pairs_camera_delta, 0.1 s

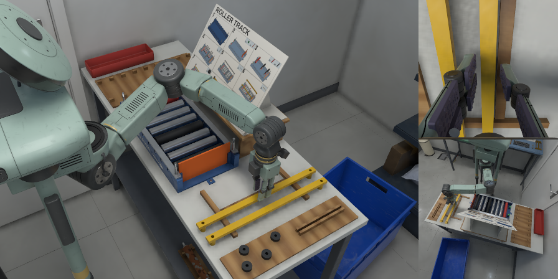R 160 158 1320, -2 73 68, -52 -59 62, 30. Base. Camera 1076, 1 -73 -68

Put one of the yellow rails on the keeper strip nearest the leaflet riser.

position x=+0 y=+10 z=+10 | base forward=+0 left=+0 turn_left=+0.0
